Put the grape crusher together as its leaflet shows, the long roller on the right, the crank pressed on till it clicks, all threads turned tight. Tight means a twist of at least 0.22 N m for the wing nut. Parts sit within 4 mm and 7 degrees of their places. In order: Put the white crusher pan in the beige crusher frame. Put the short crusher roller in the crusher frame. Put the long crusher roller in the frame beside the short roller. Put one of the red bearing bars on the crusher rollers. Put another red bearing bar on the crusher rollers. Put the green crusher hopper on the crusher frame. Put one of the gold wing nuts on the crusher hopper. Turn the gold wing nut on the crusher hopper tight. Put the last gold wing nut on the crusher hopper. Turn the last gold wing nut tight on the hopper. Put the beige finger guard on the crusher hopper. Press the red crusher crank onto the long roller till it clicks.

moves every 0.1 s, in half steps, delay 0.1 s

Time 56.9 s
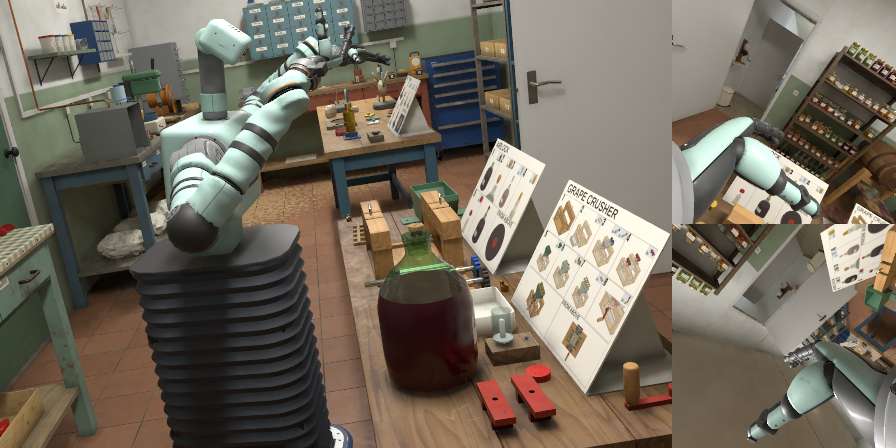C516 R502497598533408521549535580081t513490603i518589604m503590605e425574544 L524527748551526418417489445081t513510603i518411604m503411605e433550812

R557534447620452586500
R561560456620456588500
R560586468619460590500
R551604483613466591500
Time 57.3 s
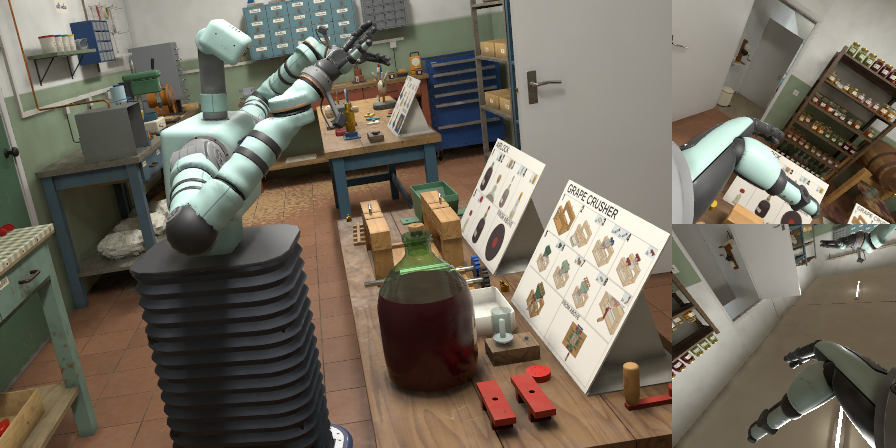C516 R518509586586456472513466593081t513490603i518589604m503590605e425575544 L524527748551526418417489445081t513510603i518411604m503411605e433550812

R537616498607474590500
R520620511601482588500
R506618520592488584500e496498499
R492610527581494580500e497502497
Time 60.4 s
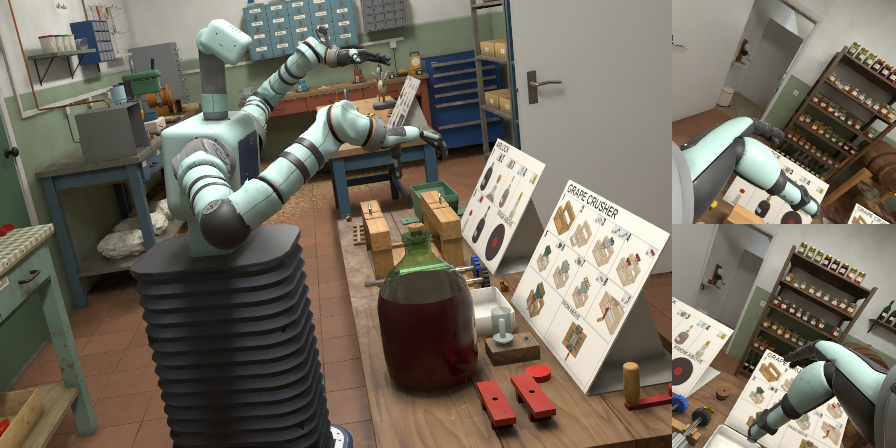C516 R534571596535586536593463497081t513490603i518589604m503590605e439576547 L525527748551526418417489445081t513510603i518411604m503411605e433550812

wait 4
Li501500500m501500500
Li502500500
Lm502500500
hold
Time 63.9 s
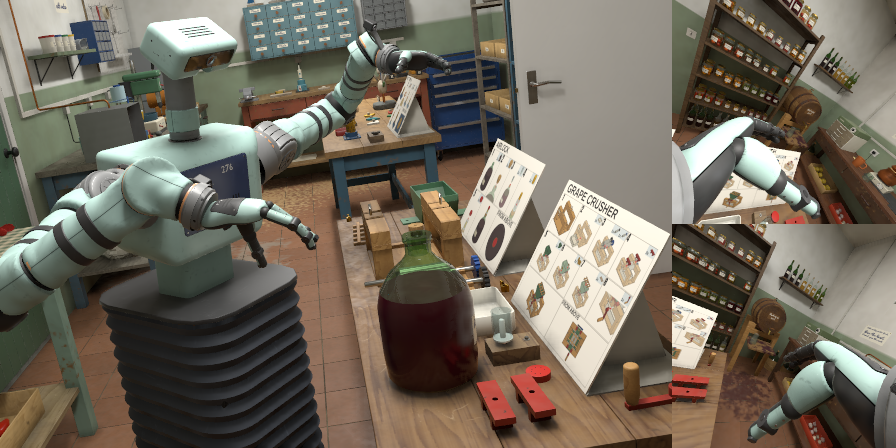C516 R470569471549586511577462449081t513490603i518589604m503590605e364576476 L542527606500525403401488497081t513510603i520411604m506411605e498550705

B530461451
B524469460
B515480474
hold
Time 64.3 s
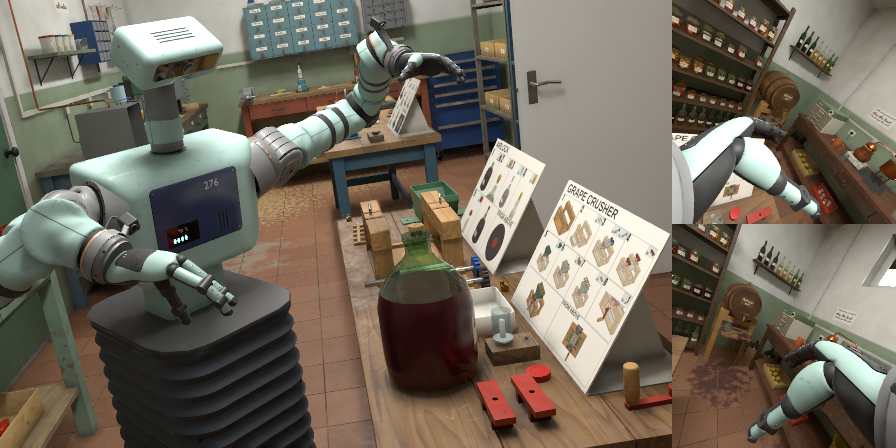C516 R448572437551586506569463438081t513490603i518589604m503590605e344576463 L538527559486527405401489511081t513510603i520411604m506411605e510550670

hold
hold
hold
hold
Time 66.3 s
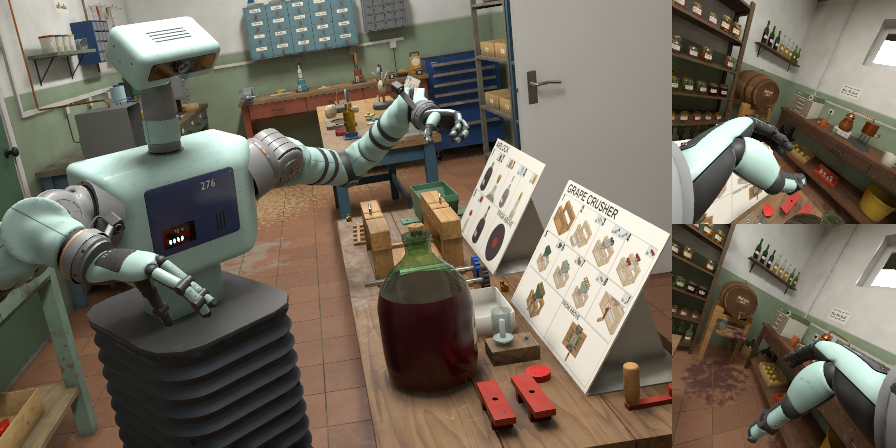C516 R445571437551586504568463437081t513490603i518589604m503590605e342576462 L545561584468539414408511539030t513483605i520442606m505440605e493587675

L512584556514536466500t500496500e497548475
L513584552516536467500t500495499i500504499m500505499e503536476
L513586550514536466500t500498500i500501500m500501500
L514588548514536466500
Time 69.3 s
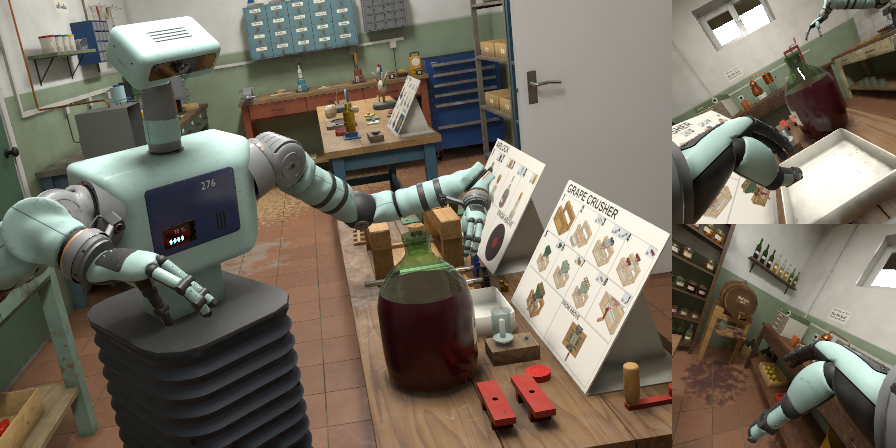C516 R445571437551586504568463437081t513490603i518589604m503590605e342576462 L555627611469588464490534593019t513477605i520445605m505445605e499608657

L491432422498482502500
L491432420496482501500
L491432422496482501500
L489432422496482499500
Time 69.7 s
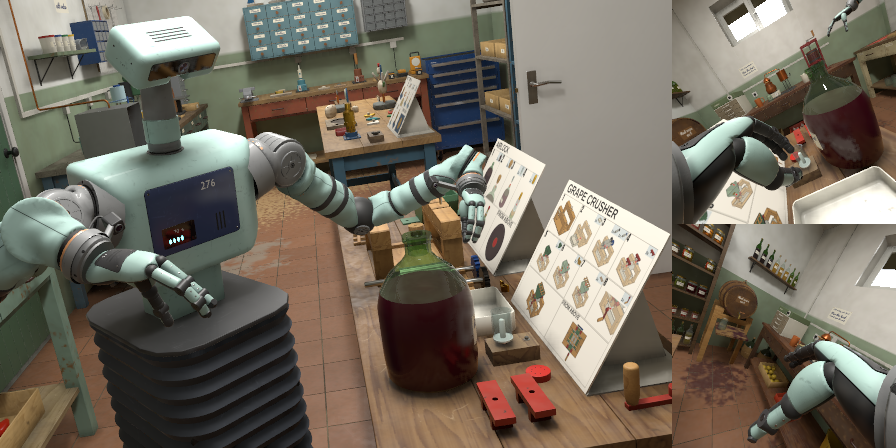C516 R445571436551586504568463437081t513490603i518589604m503590605e342576462 L554613594474588460477535591019t513477605i520445605m505445605e499610654

L489432422496482499500e524502475
L491430422498482502500e533498471
L491430422498482502500
L491430420496482499500
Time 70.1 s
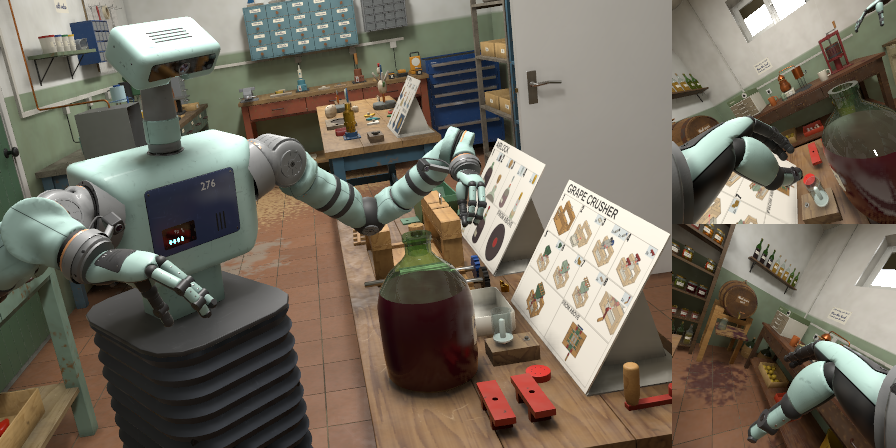C516 R445571437551586504568463437081t513490603i518589604m503590605e342576462 L552598576479587456465535587019t513477605i520445605m505445605e504610649

L491430420496482499500
L491432422496482501500e549470464
L491432422496482501500e550466458
L490434426498484500500e551460456
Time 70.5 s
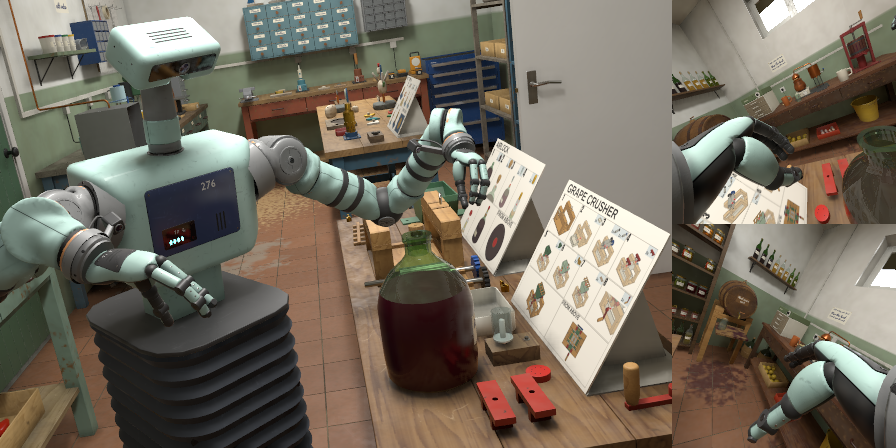C516 R445571437551586504568463437081t513490603i518589604m503590605e342576462 L550583558485586452453536580019t513477605i520445605m505445605e514604643

L491440432498486500500
L493452447498488500500
L495466466498490500500
L497482485
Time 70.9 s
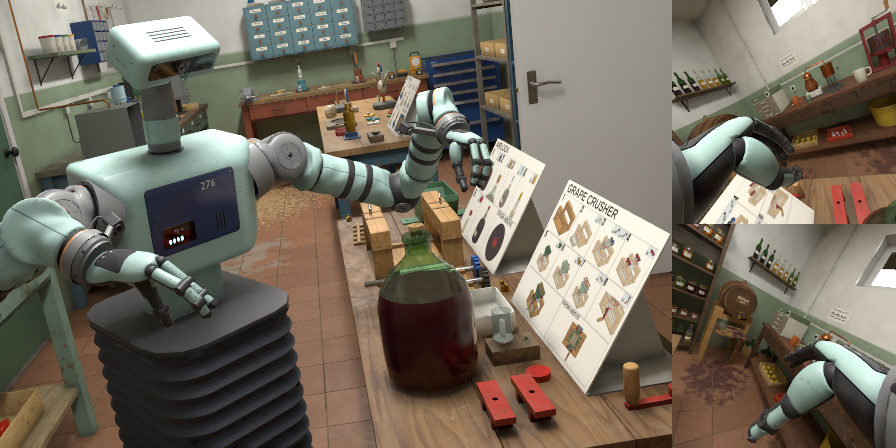C516 R445571436551586504568463437081t513490603i518589604m503590605e342576462 L549572544490586451445537575019t513477605i520445605m505445605e524594635

hold
hold
hold
hold
L500496502
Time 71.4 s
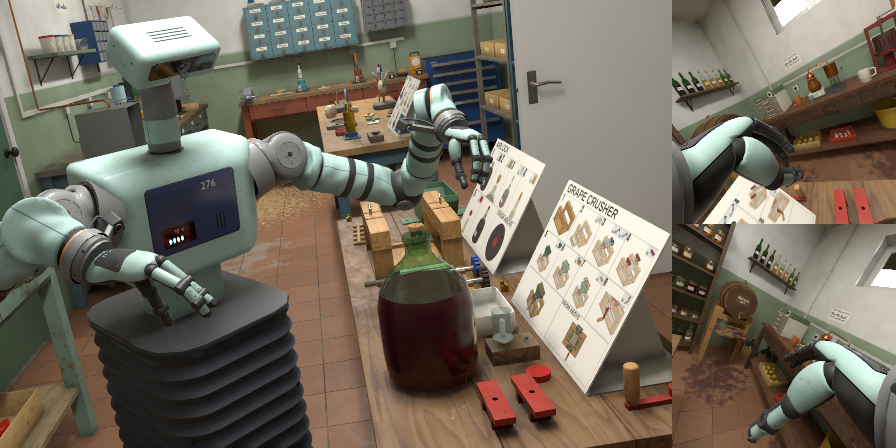C516 R445571436551586504568463437081t513490603i518589604m503590605e342576462 L549571543491586450444537574019t513477605i520445605m505445605e526593633

hold
Ri501500500
Rm501500500
Ri502500500m502500500
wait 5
B498502504
B491510517
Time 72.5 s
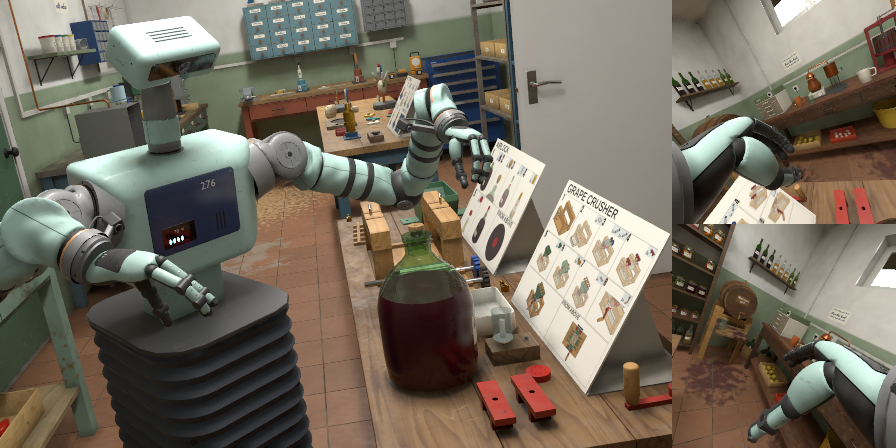C516 R445571436551586504568463437081t513490603i520589604m505590605e342576462 L549571543491586450444537574019t513477605i520445605m505445605e526593633

B481520533
B472529548
B466535558
B464538563
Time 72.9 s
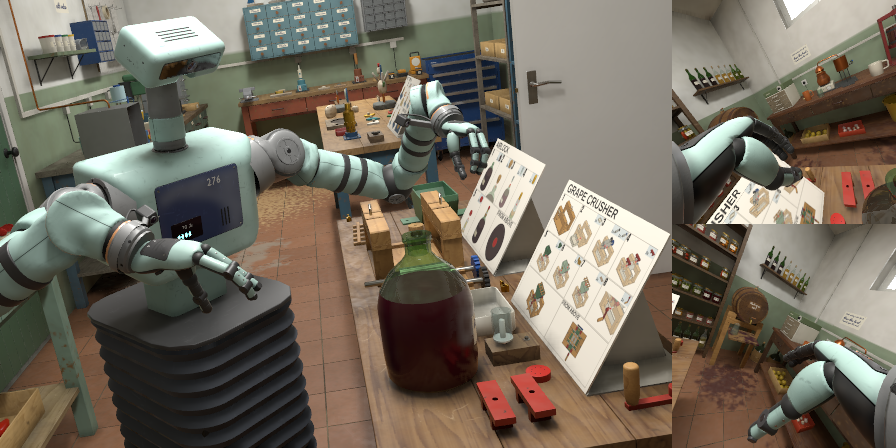C516 R459572450550586509574463444081t513490603i520589604m505590605e354575467 L552571566496586450438537569019t513477605i520445605m505445605e520593656

B464537562
B468532555
B475525543
B484517528
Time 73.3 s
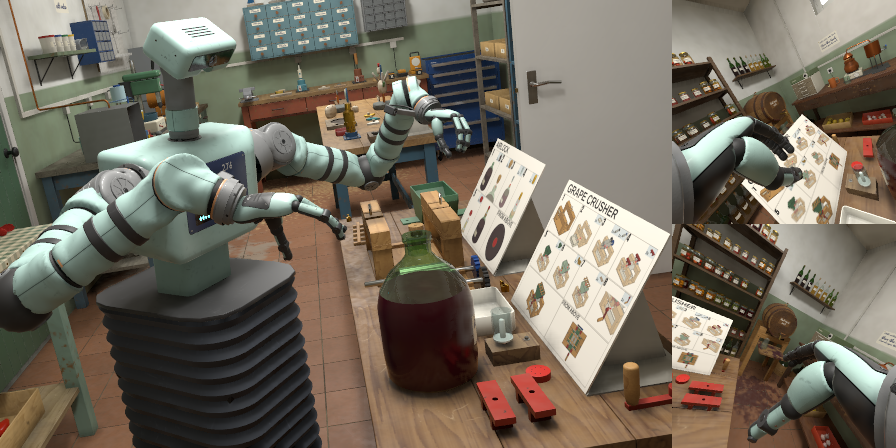C516 R483570488548586517583463459081t513490603i520589604m505590605e376576481 L553571619505586449426538556019t513477605i520445605m505445605e506593697

L498498489 B493508513
B496509513
B492520526
B486533542
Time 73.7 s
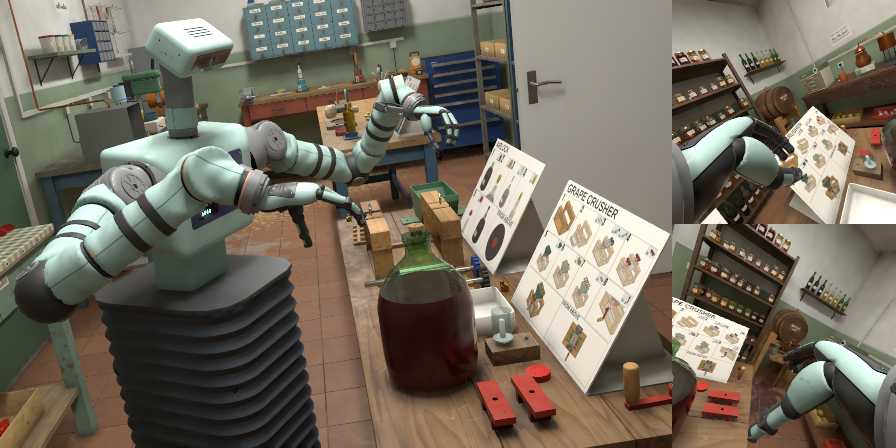C516 R490572498546586521585463464081t513490603i520589604m505590605e384576487 L551570633508586450423537551019t513477605i520445605m505445605e499593711

B482542554
B479548561
B478549562
B479545558
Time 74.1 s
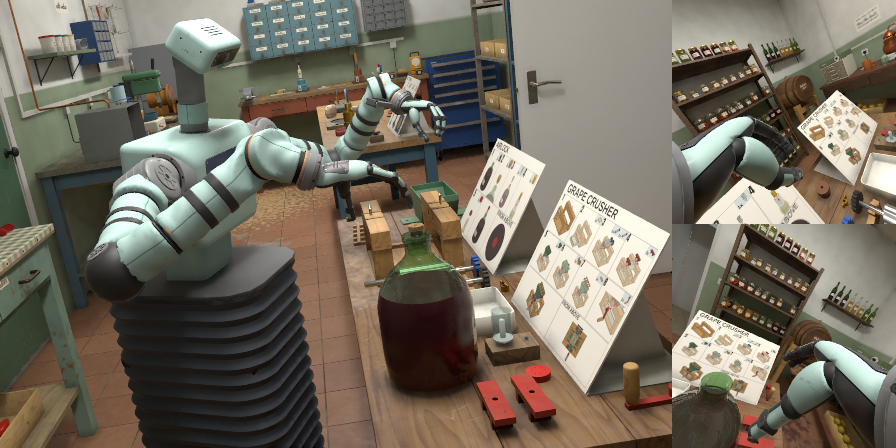C516 R510571534542586528590463478081t513490603i520589604m505590605e407575505 L549571677516586451415537538019t513477605i520445605m505445605e484593744

B483537549
B489526534
B494513517
B498508511
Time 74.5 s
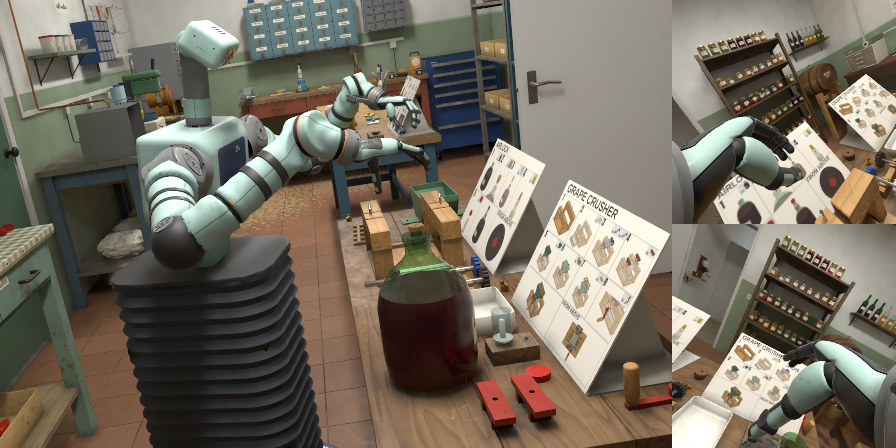C516 R522570569538586533592463492081t513490603i520589604m505590605e424576524 L539571716523586454411538525019t513477605i520445605m505445605e466593772

B499516520
B498530536
B496542550
B495550559
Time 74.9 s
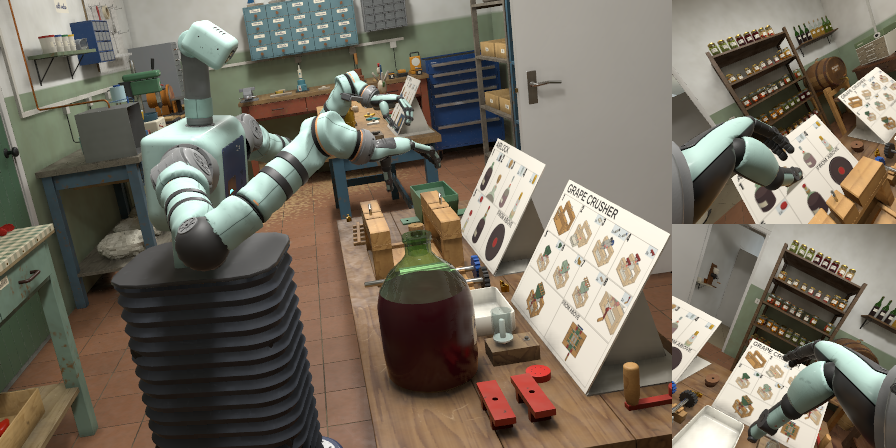C516 R529572580535586538593463497081t513490603i520589604m505590605e435576534 L536570728526587457409537519019t513477605i520445605m505445605e458593785

B494553563
B495551560
B496544553
B496533541
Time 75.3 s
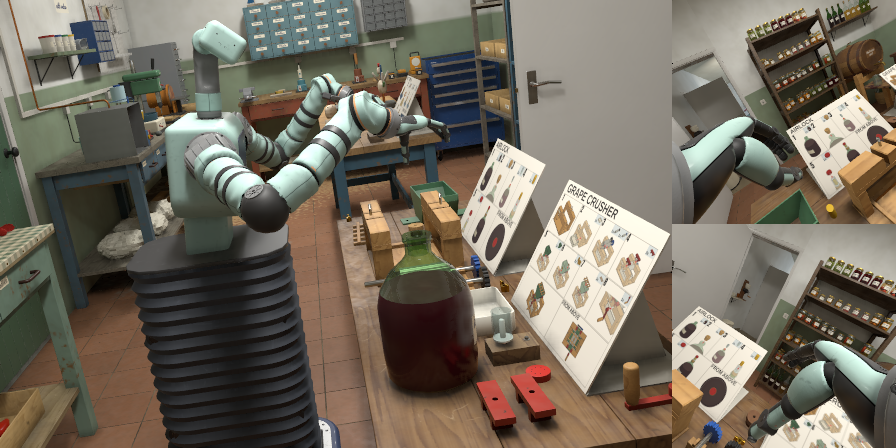C516 R541571633528586542592463515081t513490603i520589604m505590605e458576565 L521571780534586461407537502019t513477605i520445605m505445605e435593815

B498520524
B500509511
B503511514
B506524529
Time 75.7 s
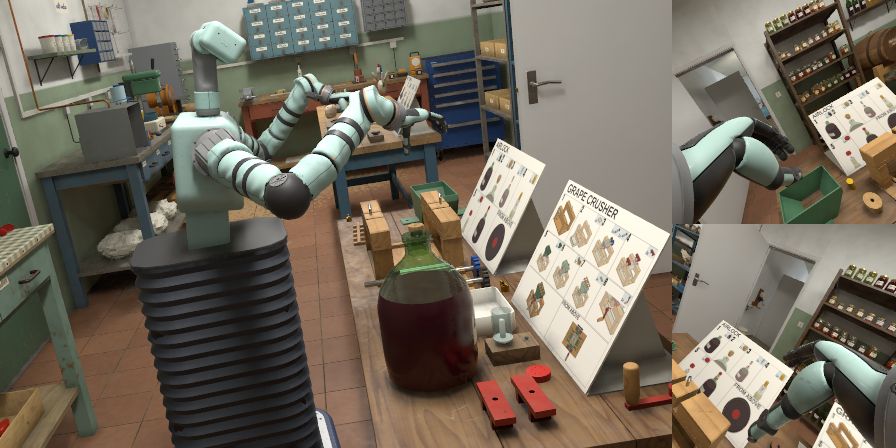C516 R544571654524586544590463523081t513490603i520589604m505590605e466576580 L510571799537586465408538494019t513477605i520445605m505445605e422593827

B509537545
B511546556
B511552562
B511552562
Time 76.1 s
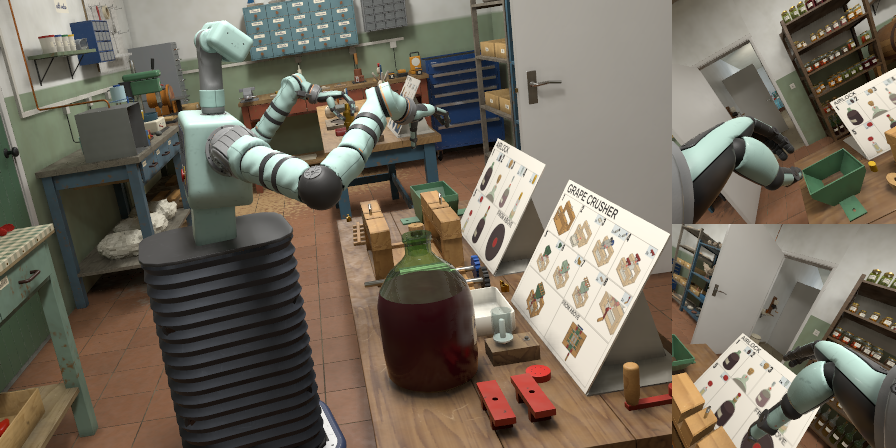C516 R550571686518586548586463534081t513490603i520589604m505590605e483576605 L499571826541586470409537482019t513477605i520445605m505445605e406593844

B511547557
B509538547
B506526533
B503513515
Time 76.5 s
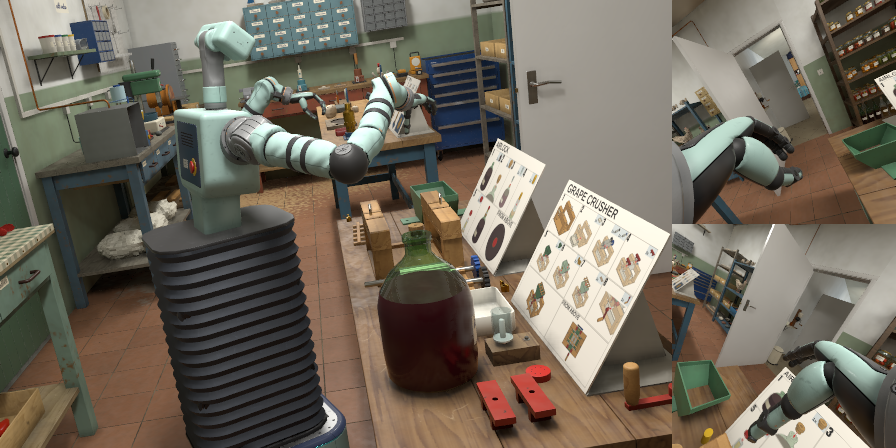C516 R550571735510586550579463549081t513490603i520589604m505590605e498576641 L475571863546586477414537466019t513477605i520445605m505445605e382593864

hold
hold
hold
hold
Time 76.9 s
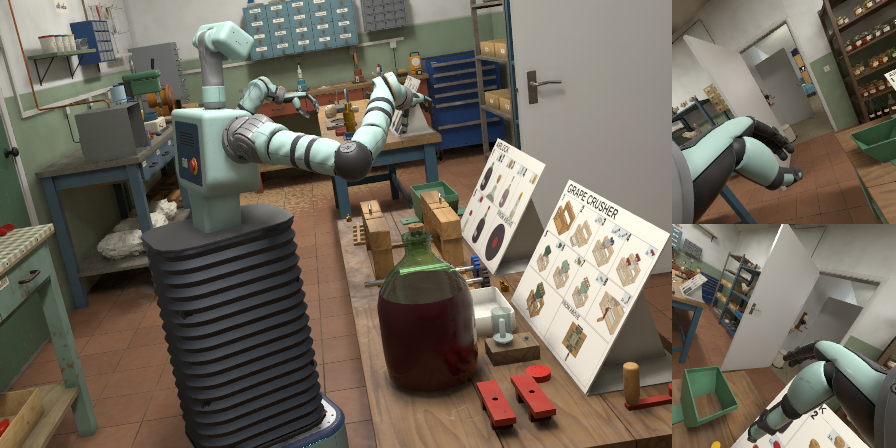C516 R549571741508586550578463551081t513490603i520589604m505590605e500576647 L471570867546586479414537464019t513477605i520445605m505445605e378593867

hold
hold
hold
hold
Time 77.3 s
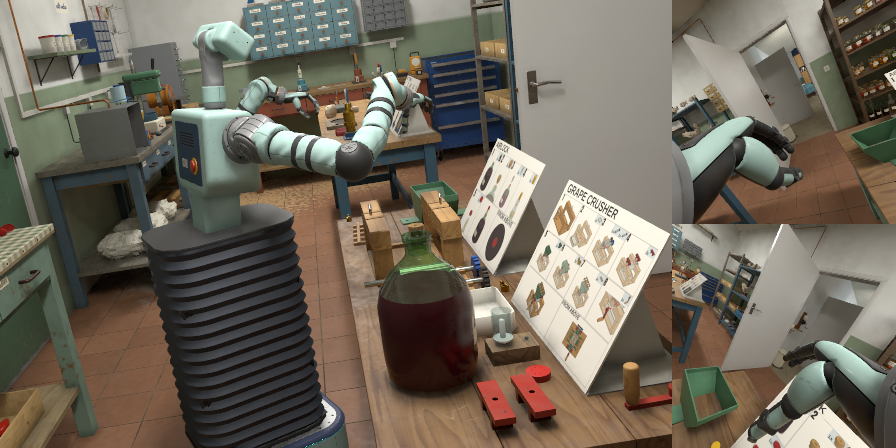C516 R549571742508586550578463551081t513490603i520589604m505590605e500576647 L471571868546586479414537464019t513477605i520445605m505445605e378593867

hold
R498504483498508502500t500501500i500496501m500498500
R498514465495518503500t500507501i500490501m500493500
R499526442493530505500t500512501i500486501m500488500
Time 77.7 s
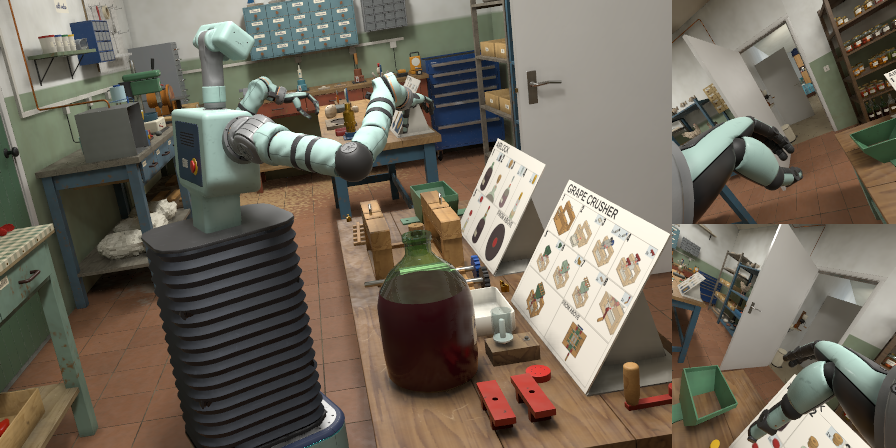C516 R549572740509586549579464549081t513490603i520588605m505589605e499575646 L471571867546586479414537464019t513477605i520445605m505445605e378593867

R499536424490540506500t500515501i500488500m500488500
R499542412488546506500t500513500i500489500m500488500e457482455
R498544407486550507500t500512500i500489500m500488500e459484462
R501546406486552509500t500513500i500488500m500488500
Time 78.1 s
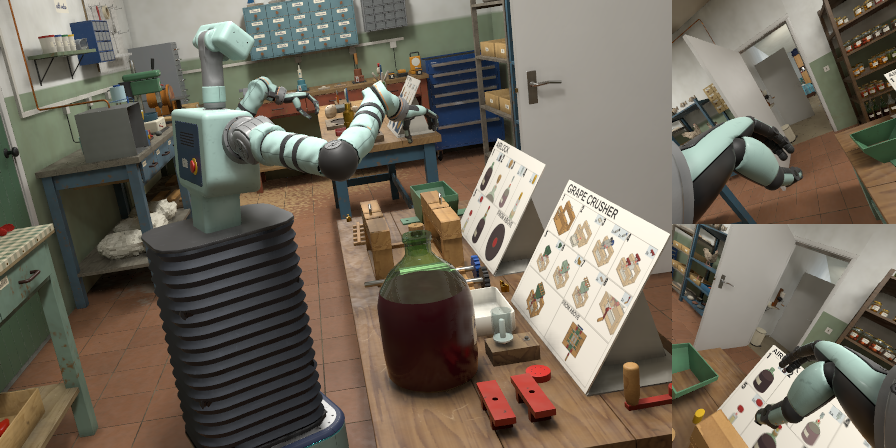C516 R550580724519590540591469527057t513504605i520573605m505576605e490572636 L471571867546586479414537464019t513477605i520445605m505445605e378593867

R501546406486552509500t500513500i500489500m500488500
R501546406484550507500t500511500i500492500m500488500
R501544406484550507500t500508500i500494500m500495500
R501544406486552509500t500503500i500496500m500495500
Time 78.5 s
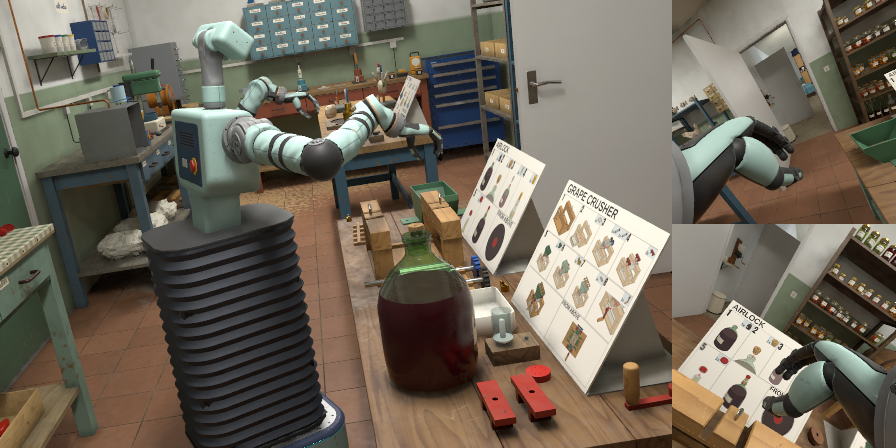C516 R550591703525594522597476492029t513519605i520559606m505561605e482568629 L471571867546586479414537464019t513477605i520445605m505445605e378593867

R501546406486552509500t500499500i500498500m500499500
R503546404484552507500t500506498i500495499m500495499
R503546404484552507500t500502500i500499500m500498500
R503546406486552509500t500506499i500497499m500497499
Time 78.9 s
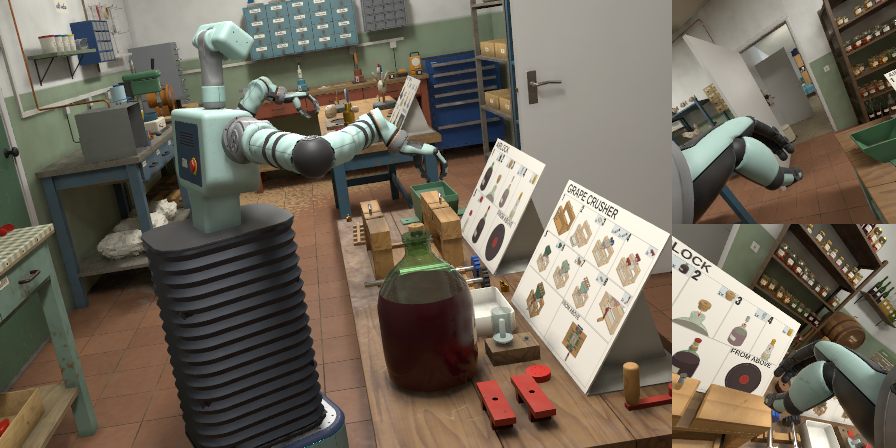C516 R551601681524597503588479458022t513522604i520555605m505557605e478566626 L471571867546586479414537464019t513477605i520445605m505445605e378593867

R503546406486552509500t500499500i500501500m500500501e507504504
R503546404486552507500t500499500
R503546404486552507500
R503546404484550509500
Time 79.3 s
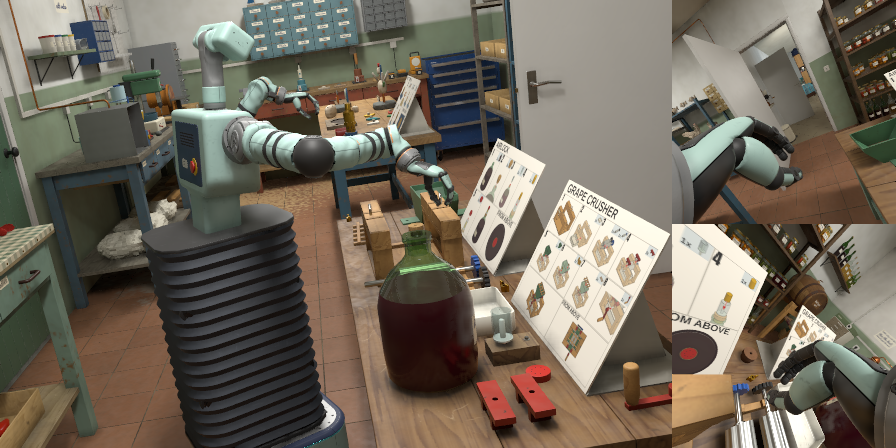C516 R551612660516598486567479429017t513525604i520554605m505555606e479566627 L471571867546586479414537464019t513477605i520445605m505445605e378593867

R503546404486550509500i500501500m500500499
R503546404486552507500
R503546404486550507500
R504546411486548507500
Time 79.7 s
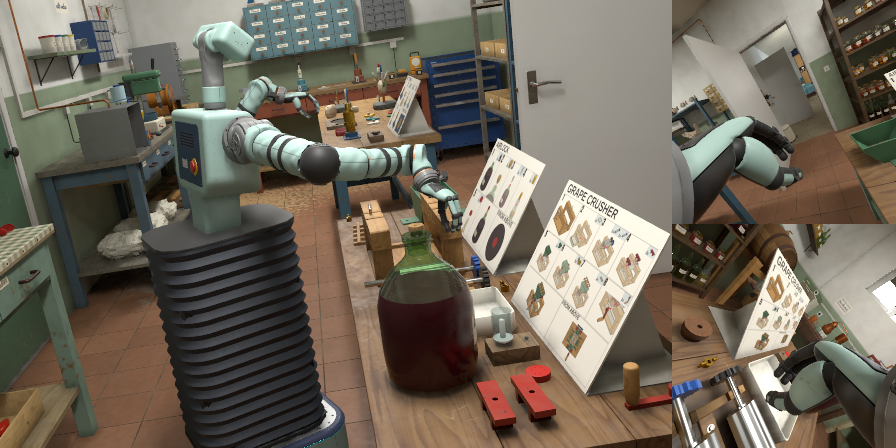C516 R552623638501596473537474411019t513524604i520555605m505555605e482572629 L471571867546586479414537464019t513477605i520445605m505445605e378593867

R504542419486544507500
R501530439491534504500
R499518459493522503500
R499508479496510501500
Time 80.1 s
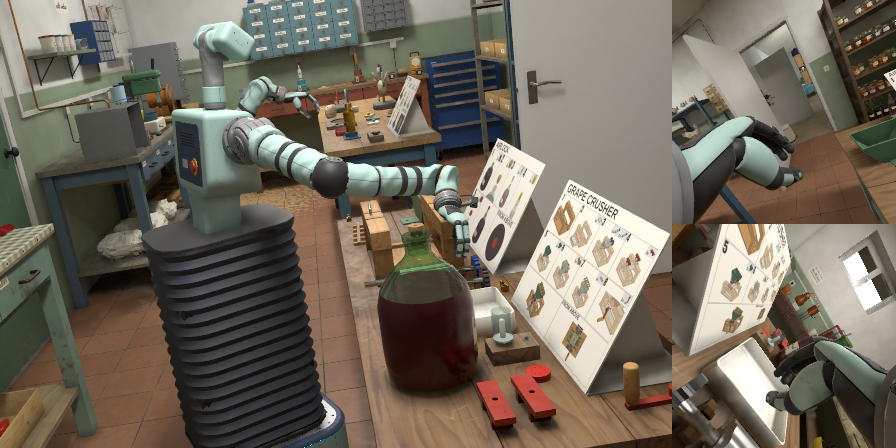C516 R552632621486593467508468406019t513524604i520555605m505555605e487581635 L471571867546586479414537464019t513477605i520445605m505445605e378593867

R497502493
hold
hold
hold
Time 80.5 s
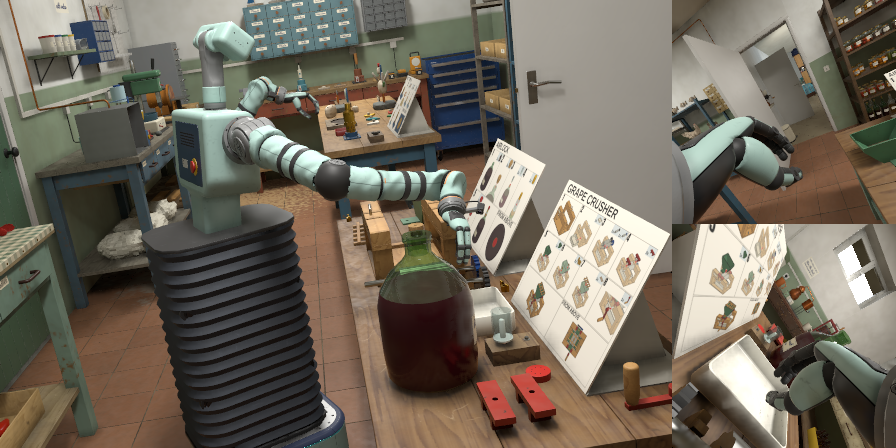C516 R552634618484593466504466406019t513524604i520555605m505555605e487582636 L471571867546586479414537464019t513477605i520445605m505445605e378593867

hold
hold
R498496502
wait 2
R498514498500502500500
R499532494502502500500
R502546490504500499500
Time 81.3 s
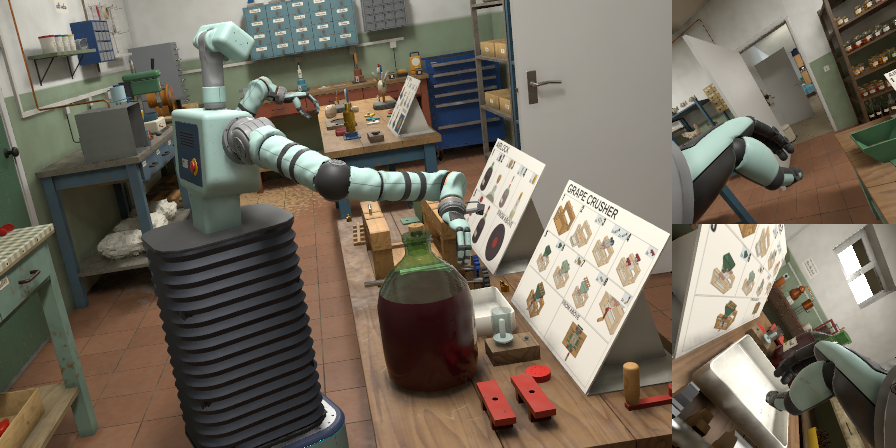C516 R552635618484593466504466406019t513524604i520555605m505555605e488583637 L471571867546586479414537464019t513477605i520445605m505445605e378593867

R501556488504500499500
R496556489
R496550491
R495542493
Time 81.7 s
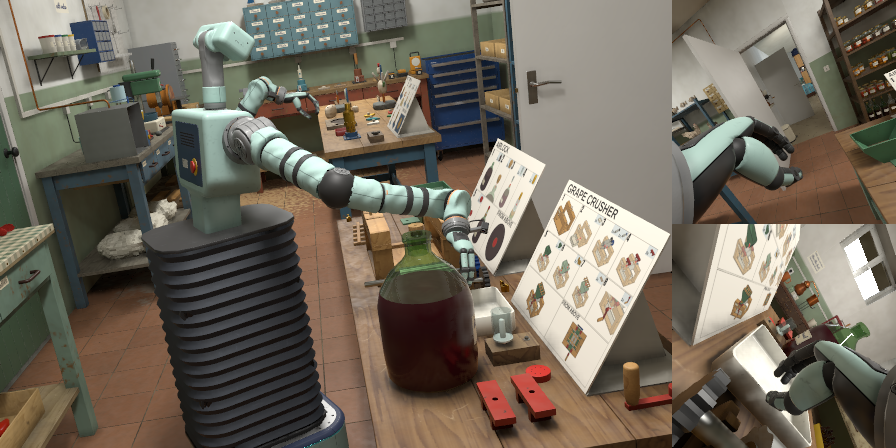C516 R553648615483593469503469405019t513524604i520555605m505555605e489589640 L471571867546586479414537464019t513477605i520445605m505445605e378593867

R495532495
R497516497
hold
hold
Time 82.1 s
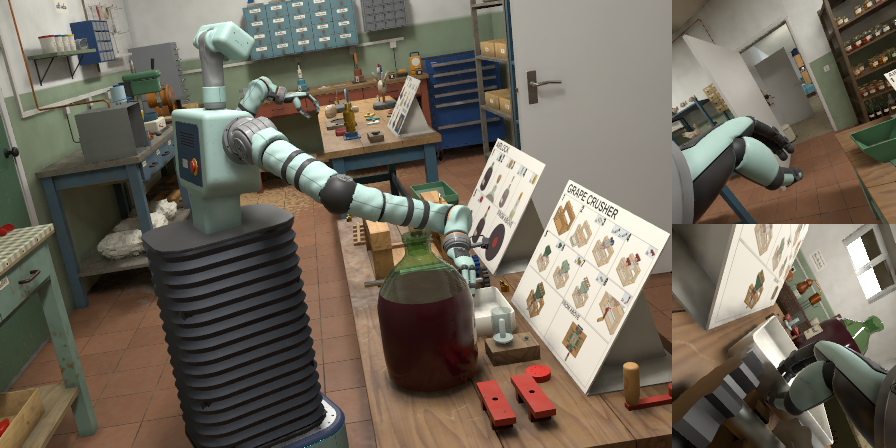C516 R552655614484593468503469405019t513524604i520555605m505555605e489593643 L471571867546586479414537464019t513477605i520445605m505445605e378593867

R496496499
Rt500502500i500498500m500498500
Rt500504500i500496500m500496500
Ri500496500
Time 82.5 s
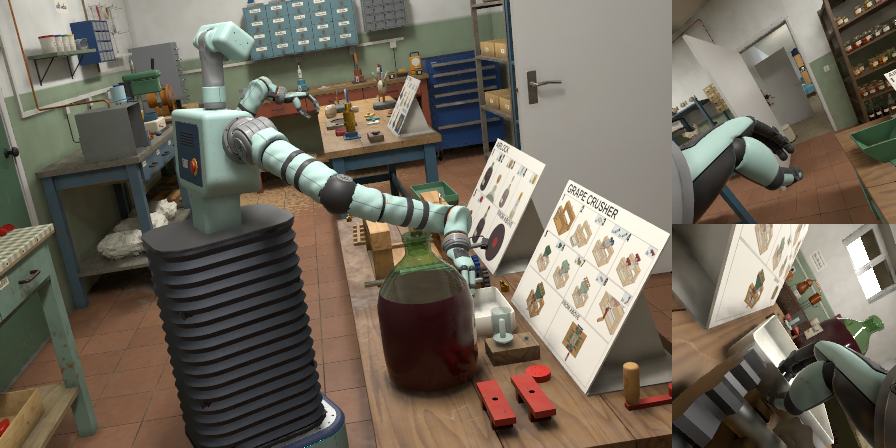C516 R552655614484593468504468405018t513524604i520555605m505555605e489593643 L471571867546586479414537464019t513477605i520445605m505445605e378593867

Rt500503500i500496500m500496500
Rt500498500i500496500m500496500
Rt500498500i500496500m500496500
Ri500495500m500496500
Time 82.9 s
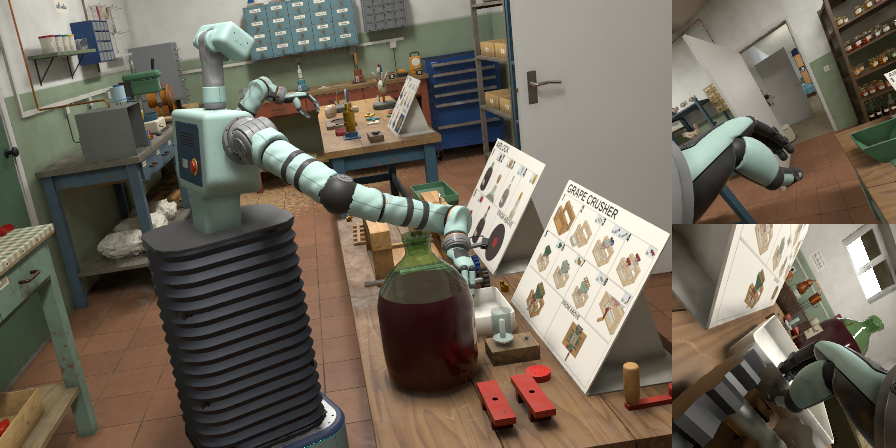C516 R552655614484593468504468405011t513526604i520550605m505550605e489593643 L471571867546586479414537464019t513477605i520445605m505445605e378593867

Ri500495500m500496500
Ri500495500m500495500
Ri500495500m500495500
Rt500503500i500499500m500499500
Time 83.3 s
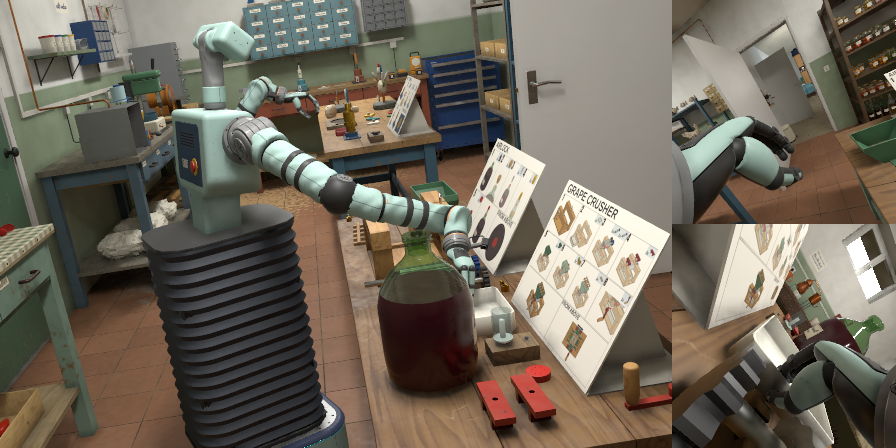C516 R552655614484593468504468405008t513525604i520545605m505545605e489593643 L471571867546586479414537464019t513477605i520445605m505445605e378593867

Rt501511498i499496498m500497498
Rt500505500i500498499m500499500
Ri500497499m500499500
Rt501510497i499494498m499496499
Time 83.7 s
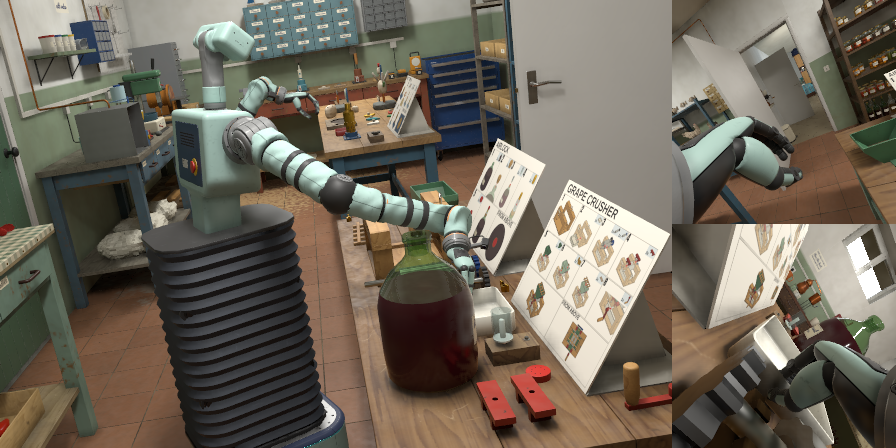C516 R552655614484594468503469405002t513527605i520541605m505542605e489593643 L471571867546586479414537464019t513477605i520445605m505445605e378593867

Rt502519493i497491496m499493496
Rt502522491i496490496m499492495
Rt502522491m499491495
R498494500i496489495
R498486500
R498474500m498493496
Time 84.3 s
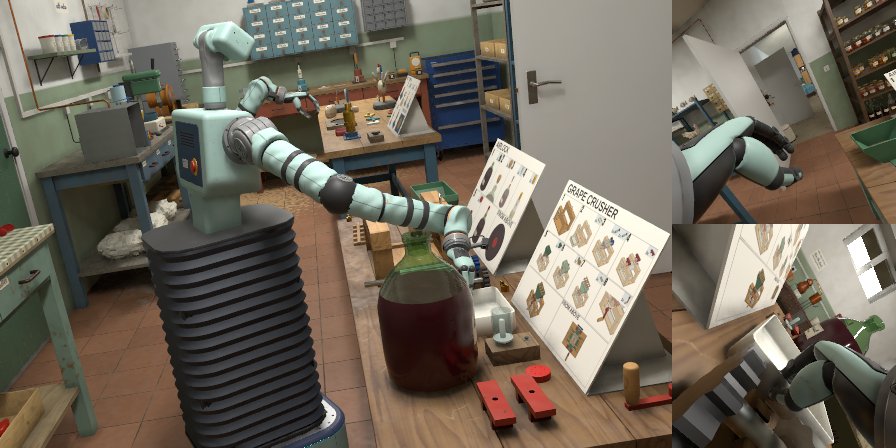C516 R552655614484594469503469405000t512529604i520539605m507540604e489593643 L471571867546586479414537464019t513477605i520445605m505445605e378593867

R498462502
R498452502t503522491i496492496m497492495
R498442500
R498438500t504522491m497490493
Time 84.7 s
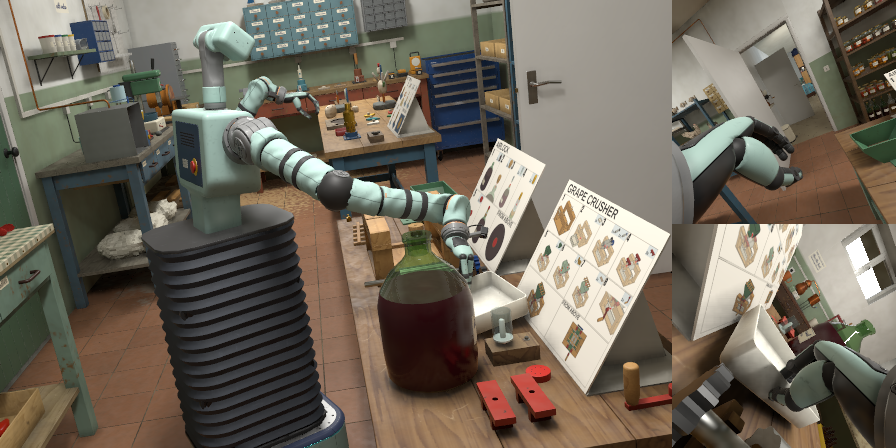C516 R552647614484594469504469405000t511528604i520538604m507541605e488589640 L471571867546586479414537464019t513477605i520445605m505445605e378593867

R498448500
R498462500
R498478502t507522491i498495498m498488493
R498490502
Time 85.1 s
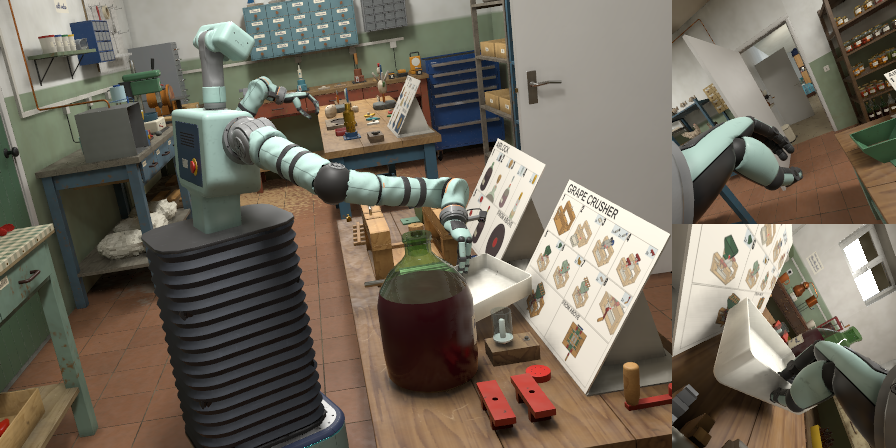C516 R552638614484594469504469405000t509528604i519536603m506543605e487584637 L471571867546586479414537464019t513477605i520445605m505445605e378593867

hold
Rt509522491m499487492
hold
hold
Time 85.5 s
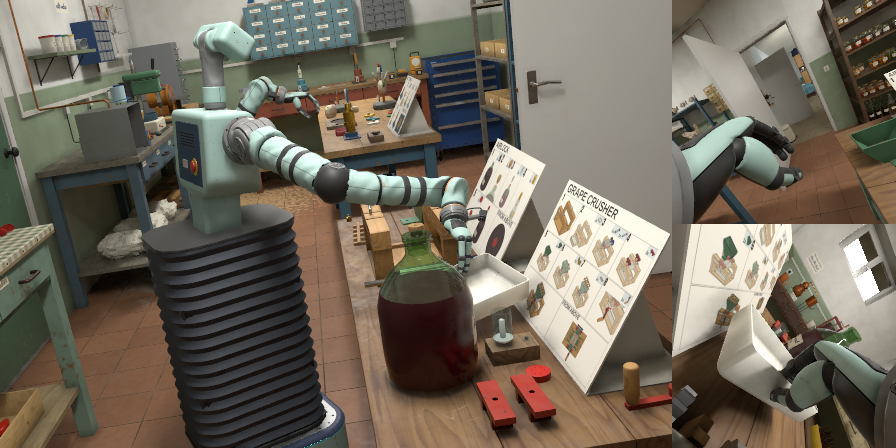C516 R552638614484594469504469405000t510529604i519538604m505543606e487584636 L471571867546586479414537464019t513477605i520445605m505445605e378593867

hold
hold
hold
R502478500t509522491i498493497m498486491
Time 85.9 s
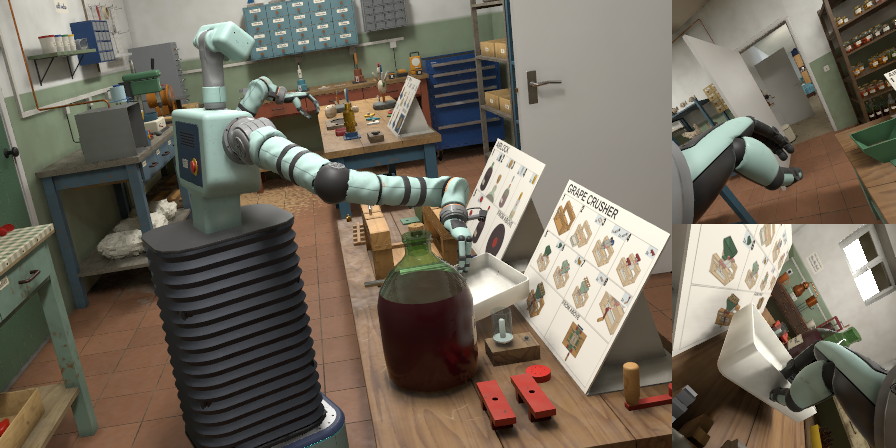C516 R552638614484594469504469405000t510529604i519538604m505543606e487584636 L471571867546586479414537464019t513477605i520445605m505445605e378593867

R510458500
R518432504
R523410509
R525400516
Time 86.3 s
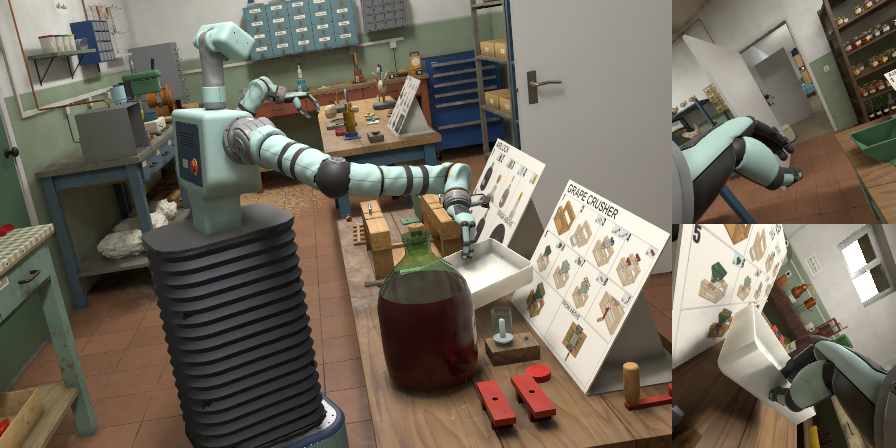C516 R555627615484594469504469405000t511529604i521538604m506542606e488581636 L471571867546586479414537464019t513477605i520445605m505445605e378593867

R524396520m497485490e526464514
R527396525e530464521
R529398527
R528404529
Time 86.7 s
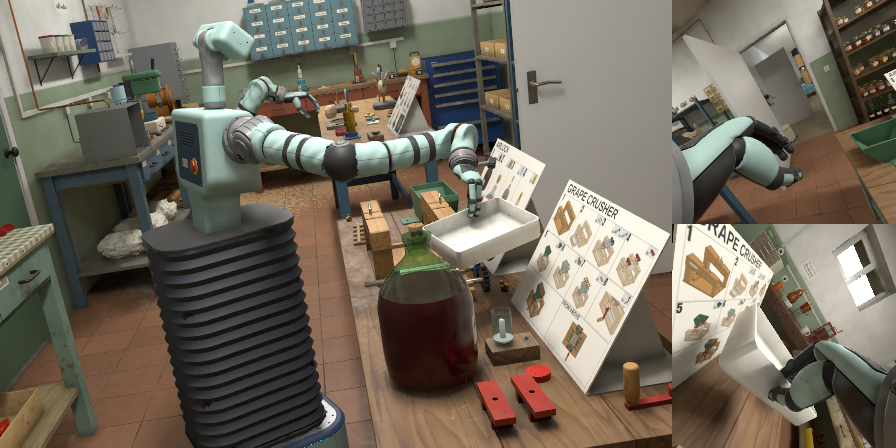C516 R562605619484594469504469405000t512529604i521538604m506542605e493573639 L471571867546586479414537464019t513477605i520445605m505445605e378593867

R531412525t509522490
R527432516
R519454506
R508476502
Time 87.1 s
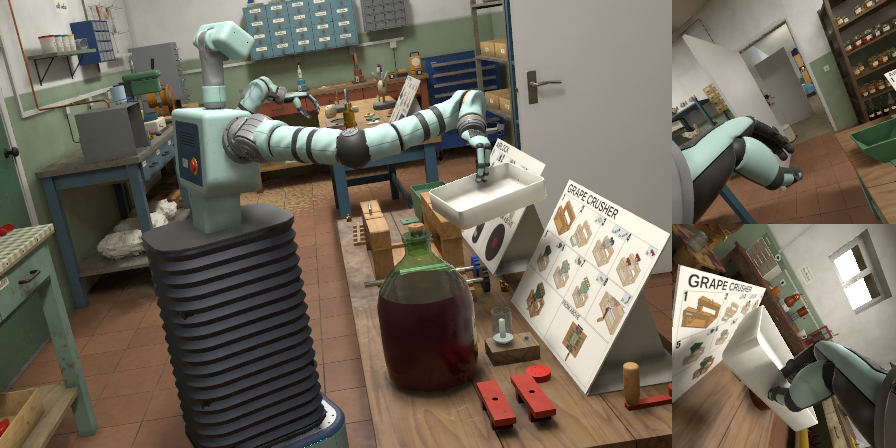C516 R569589623484594469503470405000t513528604i521538604m506541605e501568647 L472571867546586479414537464019t513477605i520445605m505445605e378593867

hold
R496494501
hold
hold
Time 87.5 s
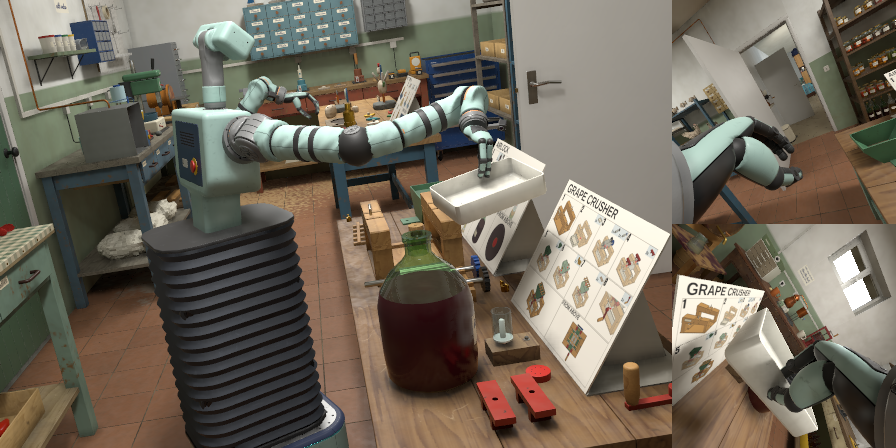C516 R570588623484594469503469405000t514528604i521538604m506541605e503567648 L471571867546586479414537464019t513477605i520445605m505445605e378593867

B495504500
B487511500
B479518500
B470524500
